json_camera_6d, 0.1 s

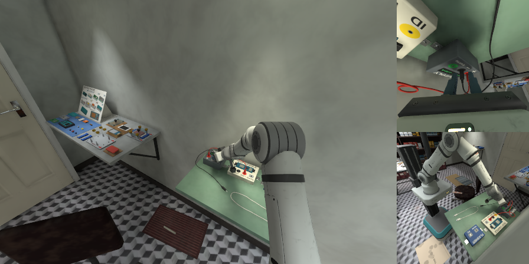R 108 153 925, -35 27 90, -88 23 -42, 25. Base. Camera 696, 1 -85 -53
{"arm": {"position": [0.108, 0.153, 0.925], "rotation": [0.323, 0.933, -0.158, -0.879, 0.234, -0.415], "gripper": 0.025}, "base": [0.000, 0.000, 0.000]}

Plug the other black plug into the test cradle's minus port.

{"arm": {"position": [0.112, 0.160, 0.903], "rotation": [0.314, 0.927, -0.206, -0.838, 0.169, -0.519], "gripper": 0.025}, "base": [0.000, 0.000, 0.000]}
